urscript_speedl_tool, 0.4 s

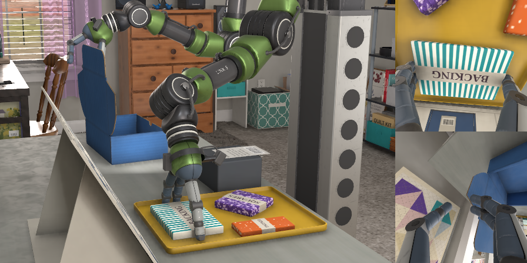R -343 226 1756, -43 72 -54, 90 38 -21, 33, tips 0 -26 145, 12 25 146, -12 24 146. L -23 440 1095, -1 100 1, 35 1 -94, 126, tips 0 84 141, 12 -84 141, -12 -84 141. Base. Camera 454, 0 24 97, 100 -1 0

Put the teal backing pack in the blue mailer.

speedl(in_tool([0.000, 0.000, 0.000, 0.00, 0.00, 0.00]), a=5) # right
rq_move(188) # right
set_thumb([0.000, 0.000, 0.000]) # right
set_index([0.000, 0.000, 0.000]) # right
set_middle([0.000, 0.000, 0.000]) # right
speedl(in_tool([0.003, 0.000, -0.036, -0.01, 0.00, 0.00]), a=5) # left
rq_move(0) # left
set_thumb([0.000, -0.010, 0.003]) # left
set_index([0.000, 0.010, 0.004]) # left
set_middle([0.000, 0.010, 0.003]) # left
set_base([0.000, 0.000, 0.000])
